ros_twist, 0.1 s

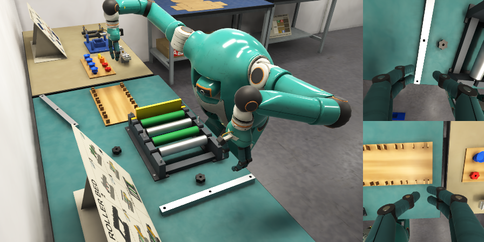R 340 -443 185, 0 0 -100, -25 -97 0, 13, tips 0 -16 145, 12 15 147, -12 15 147. L 421 393 133, -2 -10 -99, -14 -99 10, 36, tips 0 27 145, 12 -26 147, -12 -26 147. Base. Camera 1018 825 765, -55 -62 -56, -76 65 2

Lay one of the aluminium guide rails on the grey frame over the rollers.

right_twist: {linear: {x: 0.000, y: 0.000, z: 0.000}, angular: {x: 0.00, y: 0.00, z: 0.00}}
right_gripper: {position: 0.013}
right_thumb: {thumb_x: 0.000, thumb_y: 0.000, thumb_z: 0.000}
right_index: {index_x: 0.000, index_y: 0.000, index_z: 0.000}
right_middle: {middle_x: 0.000, middle_y: 0.000, middle_z: 0.000}
left_twist: {linear: {x: 0.062, y: -0.040, z: -0.022}, angular: {x: 0.02, y: -0.04, z: -0.13}}
left_gripper: {position: 0.036}
left_thumb: {thumb_x: 0.000, thumb_y: 0.000, thumb_z: 0.000}
left_index: {index_x: 0.000, index_y: 0.000, index_z: 0.000}
left_middle: {middle_x: 0.000, middle_y: 0.000, middle_z: 0.000}
cmd_vel: {linear: {x: 0.000, y: 0.000}, angular: {z: 0.00}}
